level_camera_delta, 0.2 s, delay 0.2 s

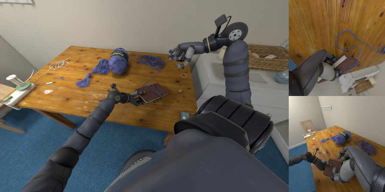R 135 275 392, -59 73 -35, -51 0 86, 20, tips 17 22 107, 17 71 108, 6 44 74, -10 40 66, -21 39 59. L -1 522 406, 87 4 50, 3 -100 1, 12, tips 15 -34 124, 21 -61 125, 4 -60 125, -13 -58 122, -26 -56 109. Head -35 53. Camera 619, 0 80 60, 100 0 0

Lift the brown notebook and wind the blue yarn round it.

R500500499t500500500i500500500m501500500r500500499l500500500 L500541508495500507489t502462480i498527487m501510496r501505498l499500500 E500500
